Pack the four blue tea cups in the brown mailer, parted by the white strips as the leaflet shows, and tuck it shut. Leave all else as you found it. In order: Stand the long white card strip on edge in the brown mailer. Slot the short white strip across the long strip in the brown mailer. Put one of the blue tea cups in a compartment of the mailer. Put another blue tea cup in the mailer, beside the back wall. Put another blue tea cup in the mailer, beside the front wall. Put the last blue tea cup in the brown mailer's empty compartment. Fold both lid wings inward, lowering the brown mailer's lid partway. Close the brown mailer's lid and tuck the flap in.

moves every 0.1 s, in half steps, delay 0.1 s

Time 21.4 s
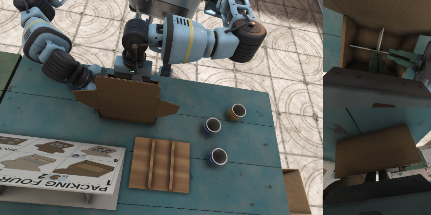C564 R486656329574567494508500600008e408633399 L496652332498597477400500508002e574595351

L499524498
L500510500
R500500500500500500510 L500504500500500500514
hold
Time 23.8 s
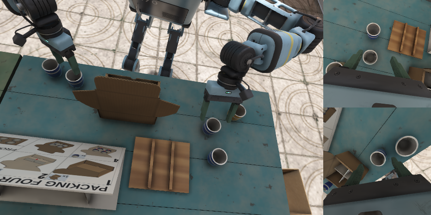C564 R442645348515596478425525561080e388615418 L566642306499584446400500502081e636599370

R435490513471462537500 L507502496
R442490515471462537500
R447492518474464535500
R460494515480474525500
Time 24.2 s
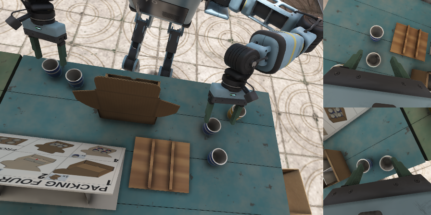C564 R426643352495590456404508528080e382613432 L570642305499583445400500501081e638600372

R477496509487484516500
R490498503494492508500
hold
R500502500
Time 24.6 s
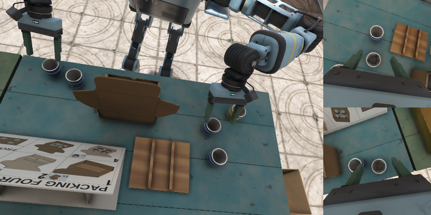C564 R422642354491585447401499516080e379614440 L570642305499583445400500501081e638599372

hold
R500502500
R501516502
R501532502
R501548502
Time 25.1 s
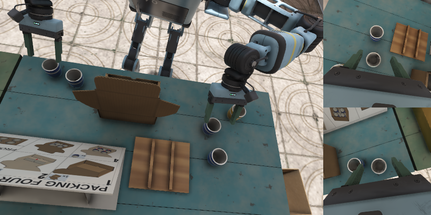C564 R422645354491585448401500517080e379614441 L570642305499583445400500501081e638599372

R500556503
R501550502
R500536500500500500469
R500520500e500500500
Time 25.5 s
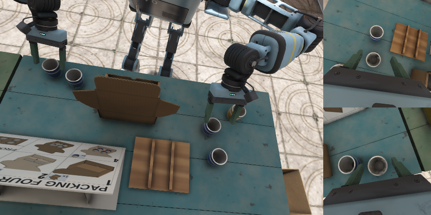C564 R422655354491585448401500517080e378618442 L570642305499583445400500501081e638599372

hold
hold
R500496500
R500482500
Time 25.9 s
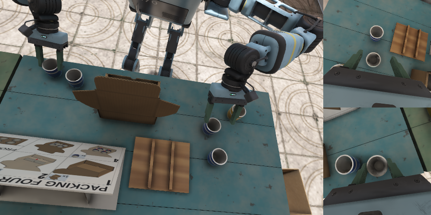C564 R422657354491585448401500517055e378618442 L570642305499583444400500501081e638600372

R502462499
R513438491
R533422483
R558424469500498500500
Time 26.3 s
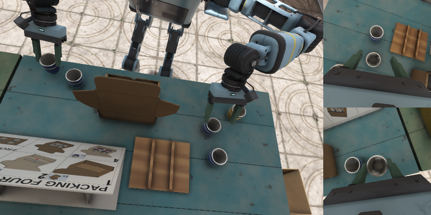C564 R423649353491585448401500517055e379616440 L570642305499583444400500501081e638600372

R579434457e537468408
R592450451500498500500e548468402
R598464448500496500500e559478400
R601480449500494500500e566482407
